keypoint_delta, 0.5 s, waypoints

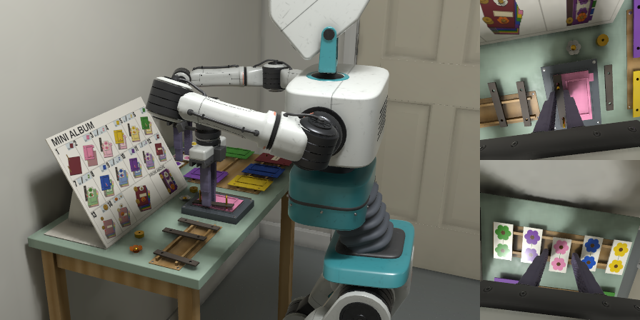R -185 716 1898, 0 100 0, 40 0 92, 52. L -82 699 1504, 0 100 0, 41 0 91, 17. Base. Camera 728, 0 36 93, 100 0 0

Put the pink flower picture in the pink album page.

R500499499506500515494500486 L500500500506500514494500486 B500500500
